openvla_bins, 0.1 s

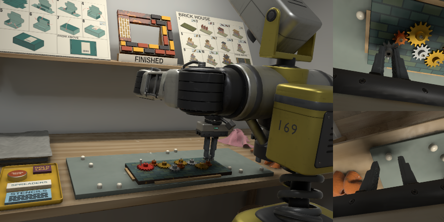R 365 179 1074, -9 98 18, -91 0 -42, 38. L 160 161 1069, -9 98 18, -92 -1 -38, 15. Base. Camera 404, 9 -98 -18

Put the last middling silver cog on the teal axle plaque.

127 137 130 128 128 128 56 128 132 128 128 128 128 0 128 128 128
